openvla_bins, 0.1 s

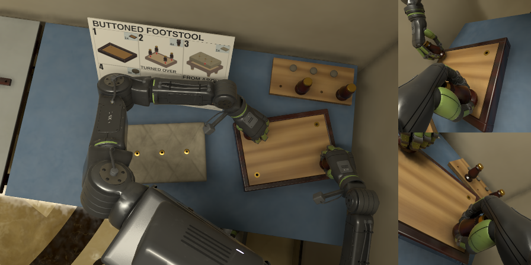R 397 98 1160, 3 11 99, -12 -99 11, 24, tips 15 27 124, 21 63 125, 4 69 125, -12 62 121, -27 63 109. L 161 4 1181, 9 18 98, -79 -58 18, 25, tips 15 -27 124, 21 -66 125, 4 -69 125, -12 -62 122, -28 -64 109. Base. Camera 1236, 0 -18 -98

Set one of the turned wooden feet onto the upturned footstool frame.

128 128 129 128 128 128 24 128 128 128 128 128 128 128 128 128 128 128 128 128 128 128 128 128 129 128 128 128 27 128 128 128 128 128 128 128 128 128 128 128 128 128 128 128 128 128 128
